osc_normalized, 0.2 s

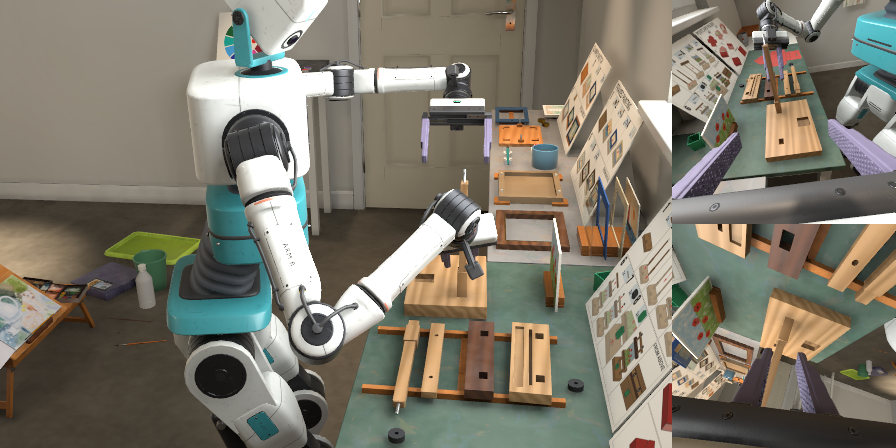R 419 -143 142, 21 72 -66, -98 13 -16, 36. L 495 195 236, -23 -83 -50, -96 27 0, 128. Base. Camera 62 -1485 796, 8 92 -38, 99 -11 -4

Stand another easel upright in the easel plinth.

[-0.041, -0.042, -0.021, -0.052, -0.177, 0.145, 0.44, 0.000, 0.000, 0.000, 0.000, 0.000, 0.000, -1.00, 0.000, 0.000, 0.000]
